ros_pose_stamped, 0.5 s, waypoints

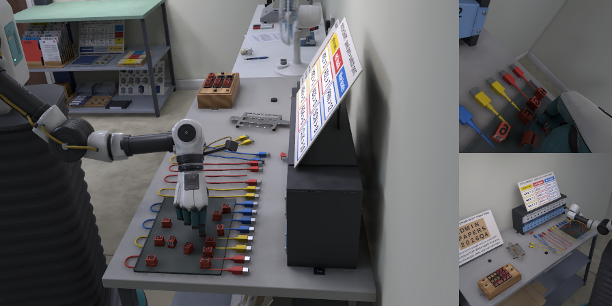R 533 -449 877, 0 0 -100, -8 -100 0, 7, tips 15 30 124, 16 61 125, 7 44 72, -9 40 63, -21 39 57. Base. Camera 535 -1360 1570, 7 87 -48, 99 -12 -7
pose: {position: {x: 0.5331, y: -0.4486, z: 0.8773}, orientation: {x: -0.999, y: 0.040, z: 0.001, w: 0.001}}
gripper: {position: 0.0071}
thumb: {thumb_x: 0.0149, thumb_y: 0.0303, thumb_z: 0.1237}
index: {index_x: 0.0155, index_y: 0.0610, index_z: 0.1246}
middle: {middle_x: 0.0066, middle_y: 0.0437, middle_z: 0.0716}
ring: {ring_x: -0.0095, ring_y: 0.0399, ring_z: 0.0630}
little: {little_x: -0.0208, little_y: 0.0390, little_z: 0.0567}
base: {forward: 0.0000, left: 0.0000, turn_left: 0.000}

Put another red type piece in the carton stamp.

pose: {position: {x: 0.5653, y: -0.3936, z: 0.9625}, orientation: {x: -0.996, y: -0.085, z: -0.001, w: 0.001}}
gripper: {position: 0.0000}
thumb: {thumb_x: 0.0153, thumb_y: 0.0367, thumb_z: 0.1221}
index: {index_x: 0.0162, index_y: 0.0551, index_z: 0.1229}
middle: {middle_x: 0.0067, middle_y: 0.0439, middle_z: 0.0667}
ring: {ring_x: -0.0094, ring_y: 0.0398, ring_z: 0.0582}
little: {little_x: -0.0204, little_y: 0.0390, little_z: 0.0526}
